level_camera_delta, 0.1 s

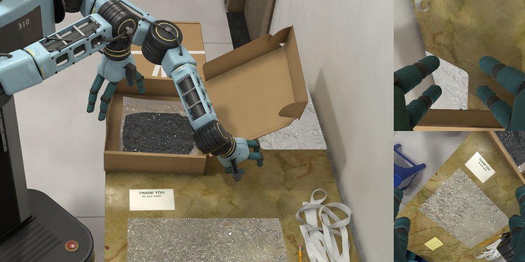R -93 1030 1116, 0 100 0, 64 0 77, 112, tips 19 -66 131, 19 66 131, -19 66 131, -19 -66 131. L 261 1293 1182, 55 75 36, -80 60 -3, 40, tips 19 28 131, 19 -28 131, -19 -28 131, -19 28 131. Camera 1453, 7 71 70, 100 -9 0

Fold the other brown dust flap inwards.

R500500500500500500500 L504504502500501500501t500500500m500500500r500500500
